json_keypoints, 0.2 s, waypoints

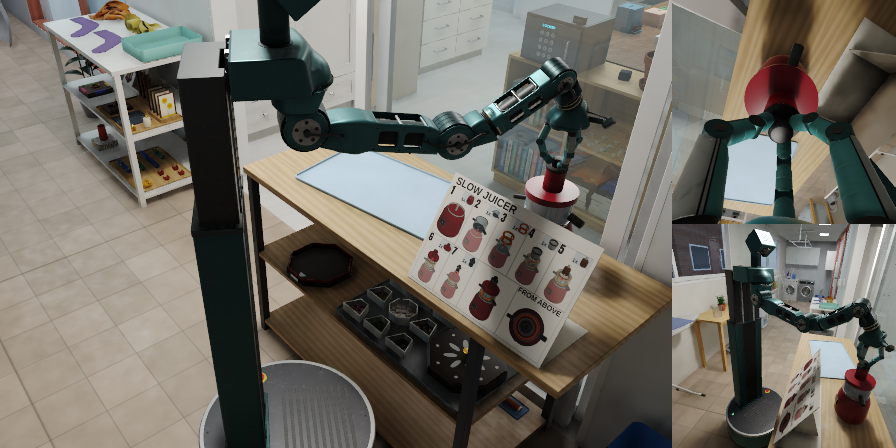R 713 58 309, 0 0 -100, -90 -43 0, 23, tips 0 -22 152, 14 8 152, -18 10 152. Base. Camera -2 -1242 1060, 10 82 -56, 99 -12 0
{"arm": {"points": [713.1, 58.5, 429.2, 732.4, 67.4, 309.2, 693.5, 48.8, 309.3], "thumb": [0.0, -22.3, 152.0], "index": [14.2, 8.2, 152.4], "middle": [-18.1, 10.5, 152.0]}, "base": [0.0, 0.0, 0.000]}

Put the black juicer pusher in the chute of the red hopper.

{"arm": {"points": [713.1, 58.4, 424.9, 725.5, 64.1, 304.9, 700.5, 52.1, 305.0], "thumb": [0.0, -15.2, 149.8], "index": [5.9, 2.0, 147.9], "middle": [-9.8, 5.3, 148.6]}}
